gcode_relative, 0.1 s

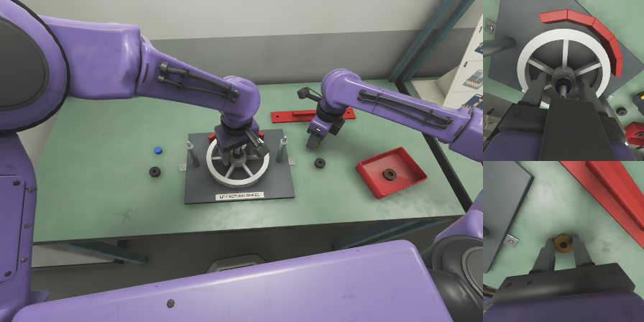R 468 -296 16, 0 0 -100, 69 -73 0, 35. L 431 -50 62, 0 0 -100, 29 -96 0, 66. Base. Head -9 61. Camera 115 -11 596, 48 -8 -87, -16 -99 0

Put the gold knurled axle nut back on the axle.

T1 G91 G1 X-0.2 Y2.4 Z19.0 A-0.2 B-0.2 C1.6 S0.1
T2 G91 G1 X0.3 Y0.8 Z16.3
